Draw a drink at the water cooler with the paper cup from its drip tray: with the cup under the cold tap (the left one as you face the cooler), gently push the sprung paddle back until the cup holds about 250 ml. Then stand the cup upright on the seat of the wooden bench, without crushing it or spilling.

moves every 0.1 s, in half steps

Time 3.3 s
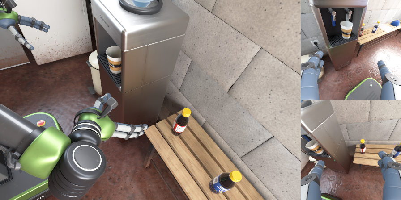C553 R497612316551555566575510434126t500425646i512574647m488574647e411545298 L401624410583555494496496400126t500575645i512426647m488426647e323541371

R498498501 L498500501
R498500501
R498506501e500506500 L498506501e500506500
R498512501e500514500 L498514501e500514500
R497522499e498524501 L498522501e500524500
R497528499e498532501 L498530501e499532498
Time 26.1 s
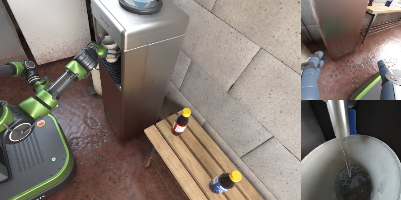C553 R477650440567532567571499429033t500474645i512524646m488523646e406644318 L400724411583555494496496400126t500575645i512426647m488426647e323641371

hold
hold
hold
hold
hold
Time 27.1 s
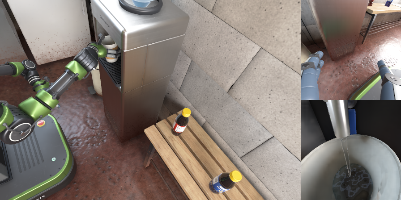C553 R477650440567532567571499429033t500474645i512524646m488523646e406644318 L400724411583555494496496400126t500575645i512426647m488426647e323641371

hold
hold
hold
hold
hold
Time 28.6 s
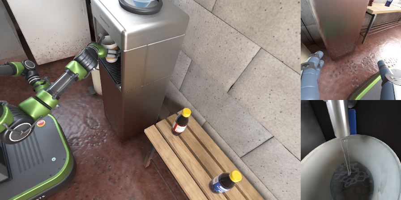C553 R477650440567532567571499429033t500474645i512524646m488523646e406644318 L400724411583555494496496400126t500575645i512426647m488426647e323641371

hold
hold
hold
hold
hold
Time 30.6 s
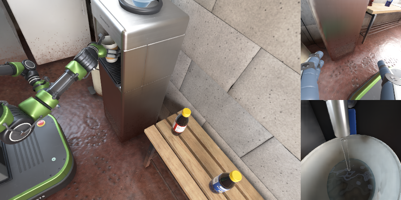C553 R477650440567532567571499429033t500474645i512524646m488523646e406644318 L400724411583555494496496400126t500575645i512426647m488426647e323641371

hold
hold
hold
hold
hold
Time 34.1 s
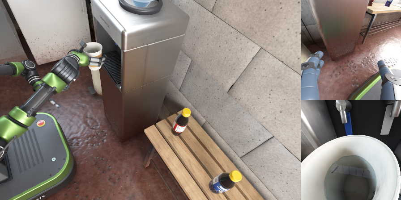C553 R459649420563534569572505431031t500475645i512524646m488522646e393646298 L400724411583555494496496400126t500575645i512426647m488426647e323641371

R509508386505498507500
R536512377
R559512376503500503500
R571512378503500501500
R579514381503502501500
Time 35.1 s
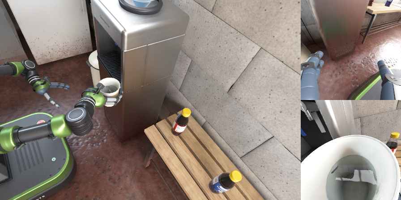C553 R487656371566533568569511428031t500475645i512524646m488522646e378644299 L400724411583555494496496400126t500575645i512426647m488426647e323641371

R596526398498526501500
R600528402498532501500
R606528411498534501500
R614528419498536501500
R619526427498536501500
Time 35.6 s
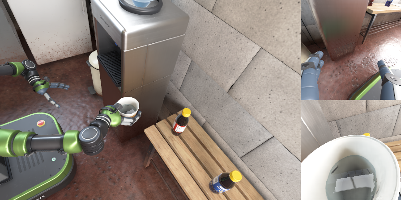C553 R509662351579533552551511415031t500475645i512524646m488522646e386645304 L400724411583555494496496400126t500575645i512426647m488426647e323641371

R623526436498536501500
R627524446498534501500
R631522450500534500500
R633522456500534500500
R635520460500532500500
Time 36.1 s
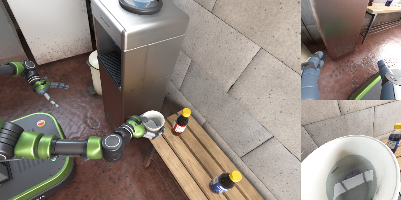C553 R534667341588533533532511406031t500475645i512524646m488522646e404646304 L400724411583556494496496400126t500575645i512426647m488426647e323641371

R634520464498532501500
R635520466499532503500
R635520466499532503500
R636518468500530500500
R636518472500528500500
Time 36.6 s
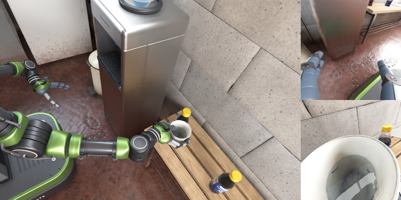C553 R565673332594533511508511401031t500475645i512524646m488522646e427641305 L401724411583556494496496400126t500575645i512426647m488426647e323641371

R633516477498524501500
R621514485499518503500
R605510491499514503500
R579506498501510502500
R556502500
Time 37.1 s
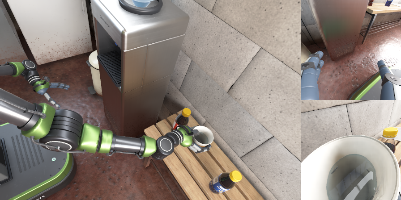C553 R588676329594534500496511401031t500475645i512524646m488522646e453627307 L401724411583556494496496400126t500575645i512426647m488426647e323641371

R531500502
R513496501498502501500
R503496501
hold
hold
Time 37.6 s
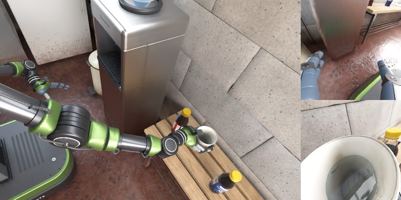C553 R591676329594534499495511401031t500475645i512524646m488522646e460622308 L400724411583556494496496400126t500575645i512426647m488426647e323641371

hold
hold
R498494501
hold
hold
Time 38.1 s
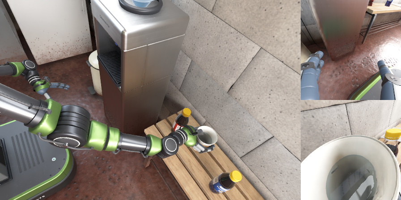C553 R591676329594534499495511401031t500475645i512524646m488522646e460622308 L401724411583556494496496400126t500575645i512426647m488426647e323641371

hold
hold
R498504501e503504501 L498506501e500508500
R498516501e503518501 L497520499e500520500
R498532501e503534501 L500536500e500538500
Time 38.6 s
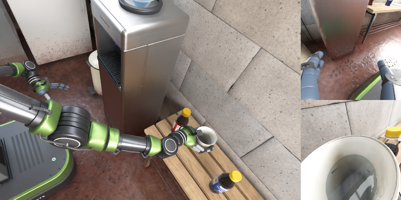C553 R591677329594534499495511401031t500475645i512524646m488522646e460623308 L400725410583556494496496400126t500575645i512426647m488426647e323642371

R498548501e506542500 L500552500e502548504
R498562501e515538500 L500564500e504556509
R498560501e513540501 L498562501e503556507
R498554501e509544501 L498558501e502554504
R498544501e500552500 L498550501e499552498
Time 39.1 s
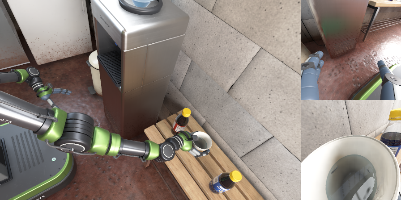C553 R591690329594534499495511401031t500475645i512524646m488522646e461631308 L401738411583555494496496400126t500575645i512426647m488426647e323653372

R498544501e500552500 L497548499e499552498
R498546501e500552500 L497548499e499552498
R498550501e504548500 L497552499e500552500
R498548501e502550499 L500550500e500552500
R498546501e502550499 L500550500e500552500
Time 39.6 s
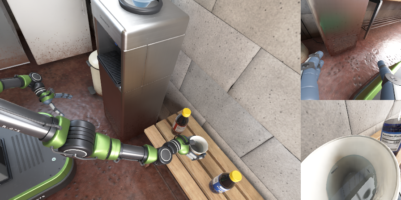C553 R591701329594534499495511401031t500475645i512524646m488522646e461642308 L400749410583556494496496400126t500575645i512426647m488426647e323664372

R498544501e500552500 L500548500e500552500
R498544501e500552500 L498548501e500552500
R498538501e493558499 L498542501e498550494
R498526501e491550499 L498528501e497540493
Re495530498
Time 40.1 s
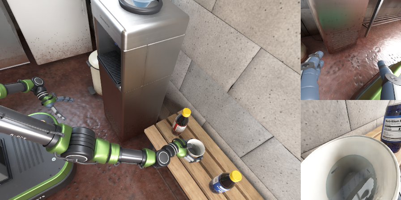C553 R591710329594534499495511401031t500475645i512524646m488522646e460654308 L400758410583556494496496400126t500575645i512426647m488426647e323674371

hold
R497496499
Rt500502499m500497499
hold
hold
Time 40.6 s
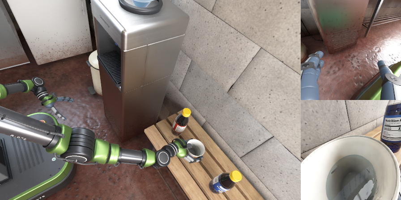C553 R591710329594534499495511401030t500475645i512524646m488522645e460655308 L400758410583556494496496400126t500575645i512426647m488426647e323675371

Rt500501500m500499500
Rt500500501i500499500m500501500
Rt500499500i500502500m500502500
Rt500498500i500503500m500503500
Rt500497499i500504500m500504500
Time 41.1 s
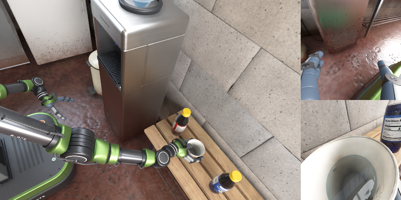C553 R591710329594534499495511401034t500474645i512525646m488524645e460655308 L400758410583556494496496400126t500575645i512426647m488426647e323675371

Rt500493500i500507500m500508501
Rt500483500i500517500m500516501
Rt500472499i500528499m500523501
Rt500463497i500532498m500527500
Rt500475499i500521500m500522500 L500500500
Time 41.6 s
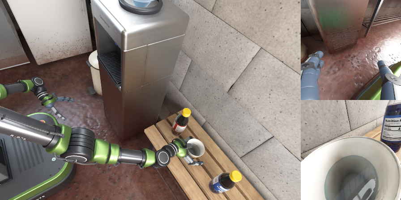C553 R591710329594534499495511401087t500446645i512552646m488547647e460655308 L400758410583556494496496400126t500575645i512426647m488426647e323675371

Rt500492500i500509500
Rt500503502i500501501
R496498500t500505501
R494498500
R491498499i500499500
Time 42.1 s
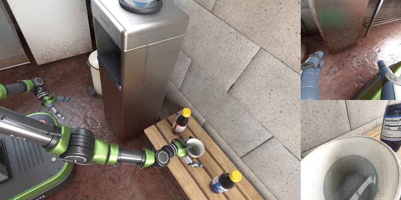C553 R591710329594534499495511401105t500439645i512561647m488560647e459656308 L401758410583556494496496400126t500575645i512426647m488426647e323675371

R489498500502500499500
R487496501
R483496501
R477494501
R470490501
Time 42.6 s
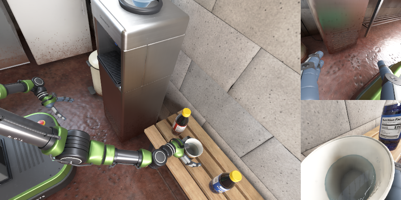C553 R588710329594534499495511401104t500439645i512560647m488560647e455660307 L401758410583556494496496400126t500575645i512426647m488426647e323675371

R461486501
R453480502
R442476500
R429468501
R416464502
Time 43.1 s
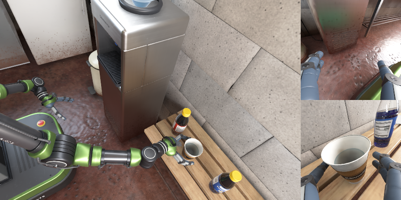C553 R576705329594534499495511401104t500439645i512560647m488560647e441669307 L401758410583556494496496400126t500575645i512426647m488426647e323675371

R409462501
R408462501
R414464501
R425468503
R442474502
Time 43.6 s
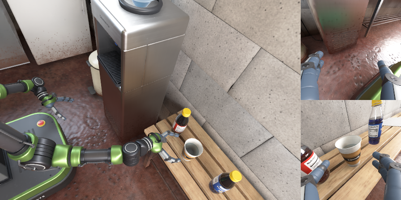C553 R559698329594534499495511401104t500439645i512560647m488560647e421676306 L400758410583555494496496400126t500575645i512426647m488426647e323675371

R460482502
hold
hold
hold
R497498499
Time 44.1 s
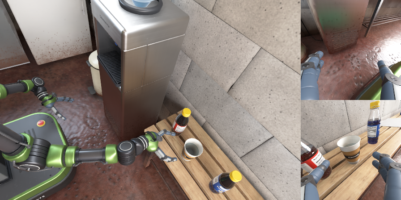C553 R555697329594534499495511401104t500439645i512560647m488560647e415678306 L401758410583556494496496400126t500575645i512426647m488426647e323675371

hold
hold
hold
hold
hold
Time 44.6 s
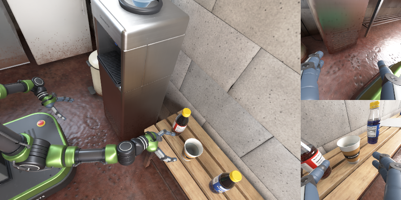C553 R555697329594534499495511401104t500439645i512560647m488560647e415678306 L400758410583556494496496400126t500575645i512426647m488426647e323675371

hold
hold
hold
hold
hold
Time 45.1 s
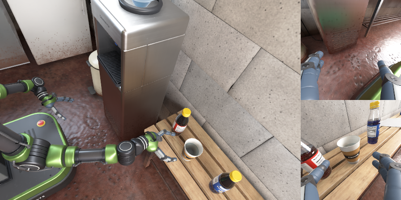C553 R555697329594534499495511401104t500439645i512560647m488560647e415678306 L400758410583556494496496400126t500575645i512426647m488426647e323675371

hold
hold
hold
hold
hold
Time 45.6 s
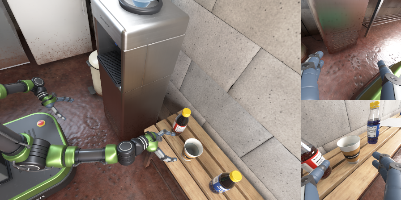C553 R555697329594534499495511401104t500439645i512560647m488560647e415678306 L400758410583556494496496400126t500575645i512426647m488426647e323675371

done
